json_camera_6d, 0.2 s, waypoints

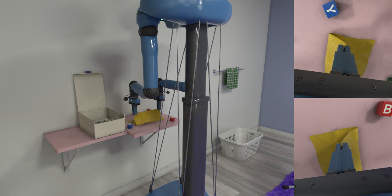R 103 88 1792, 1 98 22, 58 17 -80, 2. L -98 121 1651, 1 98 22, -58 -18 80, 2. Base. Camera 556, -1 -98 -21
{"right": {"position": [0.103, 0.088, 1.792], "rotation": [0.816, -0.130, 0.563, 0.578, 0.174, -0.797], "gripper": 0.002}, "left": {"position": [-0.098, 0.121, 1.651], "rotation": [-0.817, 0.132, -0.561, -0.576, -0.177, 0.798], "gripper": 0.002}, "base": [0.000, 0.000, 0.000]}

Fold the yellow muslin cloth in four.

{"right": {"position": [0.092, 0.098, 1.811], "rotation": [0.821, -0.137, 0.554, 0.569, 0.124, -0.813], "gripper": 0.000}, "left": {"position": [-0.109, 0.131, 1.670], "rotation": [-0.818, 0.127, -0.562, -0.575, -0.119, 0.810], "gripper": 0.000}, "base": [0.000, 0.000, 0.000]}
